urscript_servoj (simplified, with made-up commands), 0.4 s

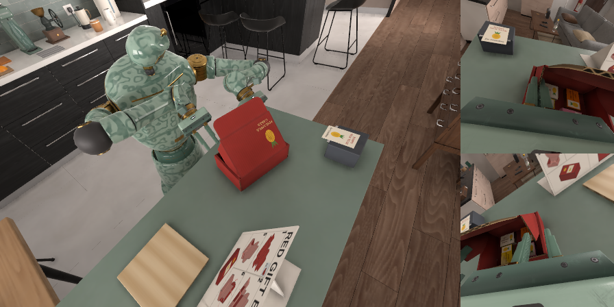R joints 134 18 -95 123 98 -119 -22, 559 -34 154, 82 -4 -57, -16 -97 -16, 28. L joints 95 51 -64 130 66 -101 -78, 625 191 133, 88 -7 -48, -5 -100 6, 2. Torso joints 135. Base. Camera 1008 -286 674, -53 38 -76, 69 71 -12
right: servoj([2.3363, 0.3135, -1.6608, 2.1437, 1.7105, -2.0687, -0.3850])
right: rq_move(189)
left: servoj([1.6542, 0.8858, -1.1109, 2.2676, 1.1479, -1.7650, -1.3687])
left: rq_move(250)
set_torso([0.135])
set_base([0.000, 0.000, 0.0000])

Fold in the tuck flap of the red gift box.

right: servoj([2.2547, 0.5152, -1.4931, 2.1807, 1.7305, -1.8767, -0.4764])
right: rq_move(180)
left: servoj([1.6583, 0.8786, -1.1159, 2.2602, 1.1575, -1.7796, -1.3639])
left: rq_move(247)
set_base([0.000, 0.000, -0.0001])
